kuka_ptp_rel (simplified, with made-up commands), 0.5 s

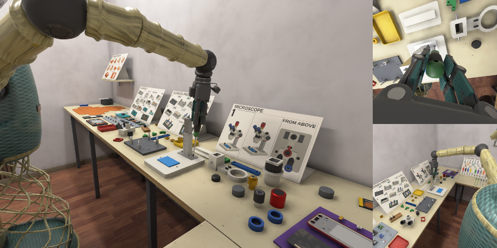R joints 122 47 49 81 -59 -78 -142, 837 -396 209, -3 12 -99, -26 -96 -10, 31. Torso joints 552. Base. Camera 461 -1110 393, 40 88 -25, 91 -41 2

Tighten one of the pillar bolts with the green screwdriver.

PTP_REL {A1 3.37, A2 -3.23, A3 -7.09, A4 -0.50, A5 4.88, A6 2.31, A7 52.63}
GRIP(18.2)
SET_torso({t1 1.1})
